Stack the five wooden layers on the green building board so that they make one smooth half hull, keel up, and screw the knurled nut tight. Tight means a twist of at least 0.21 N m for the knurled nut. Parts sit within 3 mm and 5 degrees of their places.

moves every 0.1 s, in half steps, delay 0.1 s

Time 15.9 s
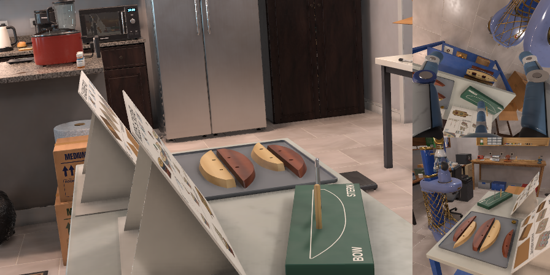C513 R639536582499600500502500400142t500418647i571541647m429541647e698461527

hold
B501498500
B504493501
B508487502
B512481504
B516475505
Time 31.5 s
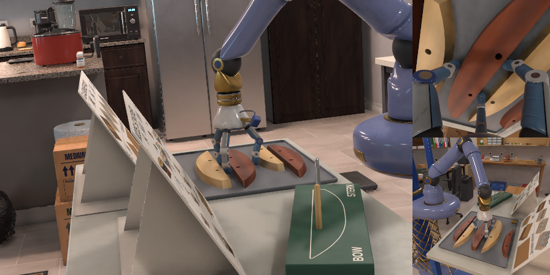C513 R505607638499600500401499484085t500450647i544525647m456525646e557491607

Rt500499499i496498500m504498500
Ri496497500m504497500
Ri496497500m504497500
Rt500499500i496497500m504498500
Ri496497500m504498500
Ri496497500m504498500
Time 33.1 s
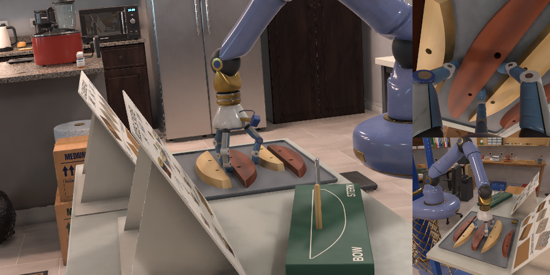C513 R505607638500600500401500484070t500449646i535520647m468519647e557491607

hold
Rm504496500
Rt500501500
Rm504496500
R501500498m505496500
R501498498t500501500
R500494500i499500500m501498499
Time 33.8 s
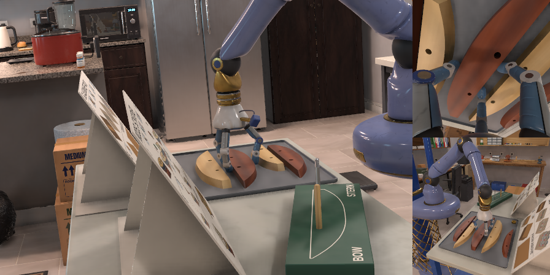C513 R505607638500600500401500485068t500448646i535520647m472517647e558491607

R500490500t500510499i489494497m509494496
R500488500t500518498i480489494m517489492
R500486500t500524496i475486491m522485489
R500484500t500522496m518486490
R500484500t500525495i487487494m515484491
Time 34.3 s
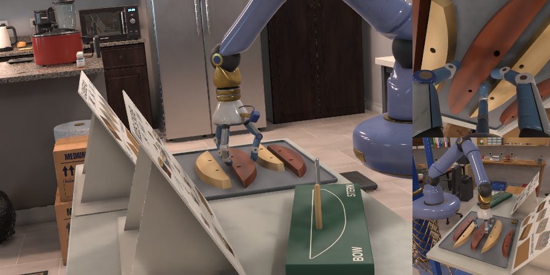C513 R505604638500600500401500485048t500451646i519516643m485516643e559489607

R500486500t500526495i493488496m511482492e505498491
R500492500t500525495i496487496m508482493
Ri497487496m505481494
Ri497486496m504480494
hold
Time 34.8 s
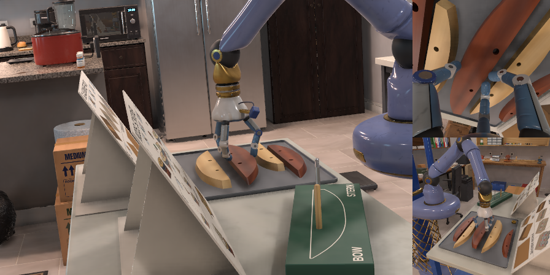C513 R505602638500600500401500485044t500451646i515515642m490516643e560489606

Ri498486496m503479493
hold
R497500501i500485497m502478493
R494502499
R494506499i501485497m501478494
R496508500
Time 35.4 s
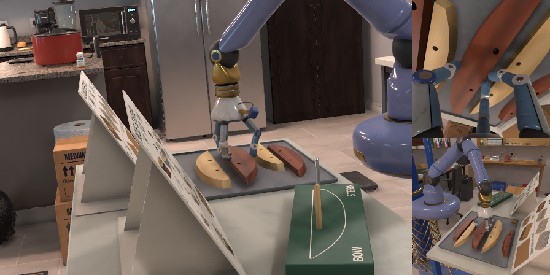C513 R504602637500600500401500485043t500450646i515515643m490515643e559489606

R497508501i502486497m500477494
R500506500t500520497i499493498m501484496
R500502500t500507500i500497500m501496499
Rt500499500i500501500m500501500
Ri501501500m499501500
